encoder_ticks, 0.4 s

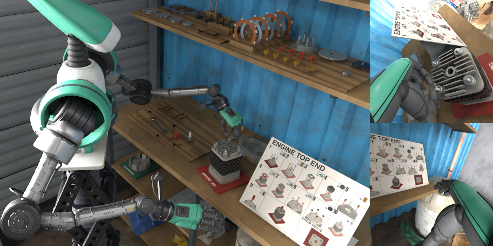R joints -42 36 9 129 -3 -25 67, 383 -293 165, 51 29 -81, 84 -38 39, 96, tips 15 -21 118, 21 115 119, 4 116 120, -12 116 116, -28 111 97. L joints 38 25 -28 78 54 -67 -36, 582 155 181, 11 4 -99, -61 79 -3, 4, tips 18 -33 106, 18 -59 108, 7 -44 68, -10 -42 60, -22 -40 54. Torso joints 445. Base. Camera 184 -1098 1038, 13 84 -52, 99 -12 5
1575,2455,2150,3517,2018,1760,2814,96,15,-21,118,21,115,119,4,116,120,-12,116,116,-28,111,97,2481,2332,1726,2932,2657,1285,1636,4,18,-33,106,18,-59,108,7,-44,68,-10,-42,60,-22,-40,54,445,0,0,2048

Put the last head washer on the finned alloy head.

1575,2454,2150,3518,2018,1760,2814,96,15,-21,118,21,115,119,4,116,120,-12,115,117,-28,113,96,2464,2335,1743,2933,2683,1305,1617,0,17,-35,105,19,-55,105,7,-44,68,-10,-42,59,-22,-40,54,445,0,0,2048
